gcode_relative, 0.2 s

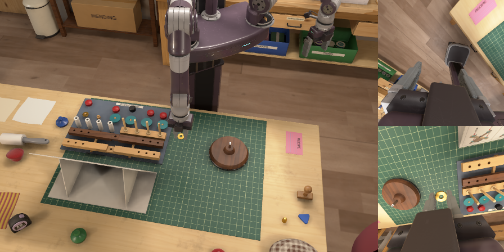R 364 -342 163, -1 0 -100, -57 -82 1, 29. L 286 344 313, 0 0 -100, 0 -100 0, 94. Base. Camera 1168 -665 1311, -57 25 -78, 42 91 -1

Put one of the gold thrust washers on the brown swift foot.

T1 G91 G1 X25.1 Y48.8 Z3.1 A-0.1 B0.1 C0.0 S22.3
